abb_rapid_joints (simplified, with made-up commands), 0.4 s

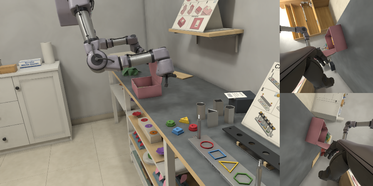R joints 4 24 92 93 -79 -155, 480 -210 957, 72 55 -42, -61 80 0, 47, tips 15 15 125, 23 77 126, 5 78 125, -14 78 121, -35 78 109. L joints -3 28 97 96 -71 -153, 461 226 957, 77 -48 -43, 53 85 0, 47, tips 15 -16 124, 23 -78 126, 5 -78 125, -14 -78 122, -35 -79 110. Torso joints 598. Base. Camera 124 -1464 1318, 13 93 -33, 98 -16 -8
T_ROB_R: MoveAbsJ [3.7,24.4,91.5,93.4,-79.0,-154.7], v10, fine, tool0;
T_ROB_R: g_MoveTo 47.3;
T_ROB_R: Set_thumb [15.0,15.4,124.8];
T_ROB_R: Set_index [23.2,77.5,125.9];
T_ROB_R: Set_middle [5.0,78.0,125.2];
T_ROB_R: Set_ring [-13.6,78.1,121.4];
T_ROB_R: Set_little [-34.7,78.5,109.2];
T_ROB_L: MoveAbsJ [-2.8,28.3,97.4,96.0,-71.2,-152.5], v10, fine, tool0;
T_ROB_L: g_MoveTo 46.8;
T_ROB_L: Set_thumb [15.3,-16.0,124.0];
T_ROB_L: Set_index [23.3,-77.7,125.5];
T_ROB_L: Set_middle [5.0,-77.9,125.4];
T_ROB_L: Set_ring [-13.5,-77.8,122.0];
T_ROB_L: Set_little [-34.7,-78.6,109.5];
Set_torso [598.4];
Set_base [0.0,0.0,0.0];

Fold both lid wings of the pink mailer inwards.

T_ROB_R: MoveAbsJ [3.5,23.3,92.5,91.8,-79.0,-154.2], v20, fine, tool0;
T_ROB_R: Set_thumb [15.1,15.0,124.7];
T_ROB_R: Set_index [23.4,77.5,125.9];
T_ROB_R: Set_ring [-13.9,78.4,121.5];
T_ROB_R: Set_little [-35.0,78.6,109.2];
T_ROB_L: MoveAbsJ [-2.5,27.2,97.7,94.8,-71.9,-152.6], v20, fine, tool0;
T_ROB_L: g_MoveTo 46.9;
T_ROB_L: Set_thumb [15.4,-16.1,124.0];
T_ROB_L: Set_index [23.4,-77.7,125.5];
T_ROB_L: Set_middle [5.0,-78.1,125.3];
T_ROB_L: Set_ring [-13.5,-77.9,122.0];
T_ROB_L: Set_little [-34.4,-78.8,109.5];
Set_base [-0.1,0.0,0.0];
